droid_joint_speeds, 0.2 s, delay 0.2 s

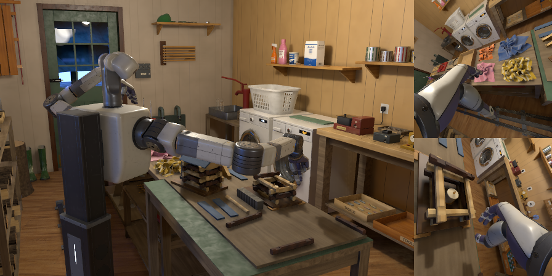R joints 38 81 -39 84 86 -48 -26, 554 -571 135, 10 -21 -97, 94 34 2, 29, tips 15 25 124, 24 69 126, 6 69 126, -10 40 66, -21 39 60. L joints 106 76 -67 110 -94 94 -147, 480 380 401, 0 0 -100, -100 0 0, 96, tips 15 12 123, 21 -106 124, 4 -106 125, -13 -107 122, -28 -104 102. Torso joints 718. Base. Camera -917 -1132 685, 79 56 -23, 58 -82 0

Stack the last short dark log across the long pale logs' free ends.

[-0.06, 0.06, -0.01, -0.32, -0.18, 0.07, 0.45, 0.69, 0.000, 0.000, 0.000, 0.000, 0.000, 0.000, 0.000, 0.000, 0.000, 0.000, 0.000, 0.000, 0.000, 0.000, 0.000, 0.00, 0.00, 0.00, 0.00, 0.00, 0.00, 0.00, 0.00, 0.000, 0.000, 0.000, 0.000, 0.000, 0.000, 0.000, 0.000, 0.000, 0.000, 0.000, 0.000, 0.000, 0.000, 0.000, 0.000, 0.000, 0.000, 0.00]
